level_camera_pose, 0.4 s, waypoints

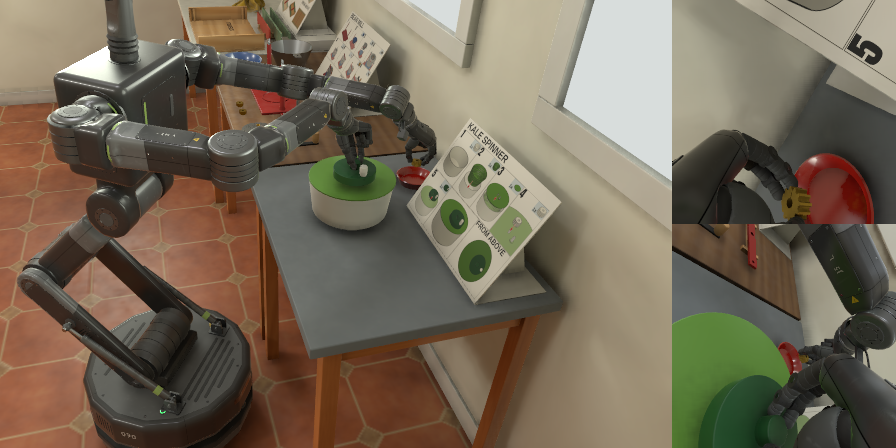R 89 727 1319, 30 95 -10, 33 -1 95, 19, tips 15 25 124, 25 60 126, 7 59 125, -10 42 56, -22 42 51. L 287 830 1531, -6 96 27, -100 -5 -5, 22, tips 15 -27 124, 24 -66 126, 6 -64 125, -10 -42 57, -22 -42 52. Base. Camera 1709, 3 58 82, 100 -5 0
R522682580530595490533499595019t500500500i500500500m500500500r500500500l500500500 L572708633494596527400495495022t500500500i500500500m500500500r500500500l500500500 B500500500

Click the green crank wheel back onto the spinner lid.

R522685580530595490532499595005t504521494i497487495m499493497l501499501 L572707633494596527400495496008t502492498i499506498m500503499r500501501l501501501
